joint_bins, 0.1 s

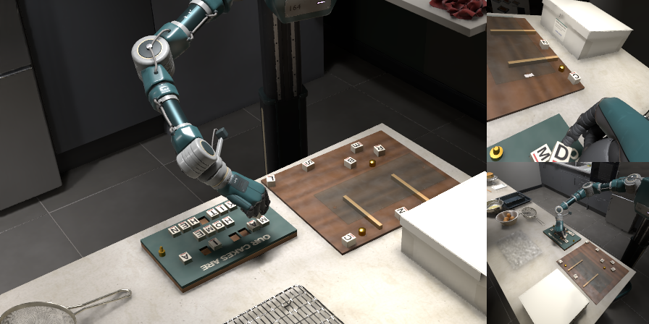R joints 55 58 -75 66 122 -58 -57, 538 -298 83, -23 19 -95, 64 77 0, 13, tips 16 26 124, 16 64 125, 7 45 63, -10 43 56, -22 42 51. Torso joints 889. Base. Camera 1990 -693 1268, -80 21 -57, 30 95 -7

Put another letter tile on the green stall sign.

126 137 124 140 125 148 148 0 128 128 128 128 128 128 128 128 128 128 128 128 128 128 128 128 128 128 128
